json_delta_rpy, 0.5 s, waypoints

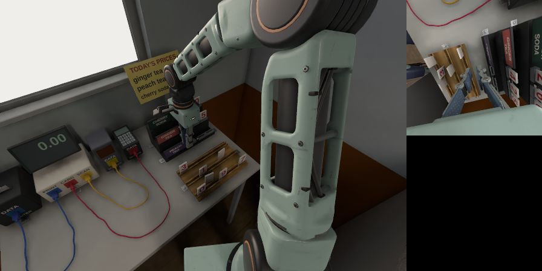R 461 147 124, 1 0 -100, 85 53 1, 16. Base. Head -5 48. Camera -2 128 665, 67 -6 -74, -9 -100 0

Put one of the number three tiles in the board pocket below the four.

{"arm": {"position": {"x": -57.2, "y": 22.9, "z": -29.9}, "rotation": {"roll": 0.0, "pitch": 0.5, "yaw": 0.0}}, "base": {"forward": -0.2, "left": 0.2, "turn_left": 0.0}}
